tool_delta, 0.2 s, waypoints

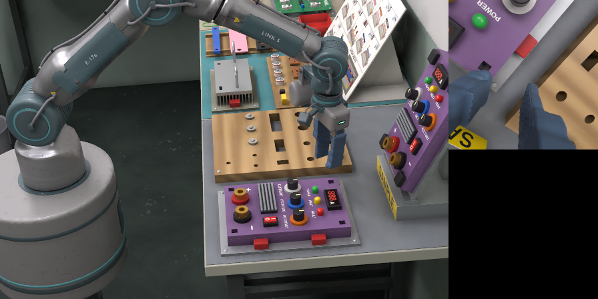R 159 944 1425, -5 99 9, -43 -10 90, 35. Base. Camera 1827, -4 54 84, 100 7 0

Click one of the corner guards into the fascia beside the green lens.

R448541515496495533500 B500500500
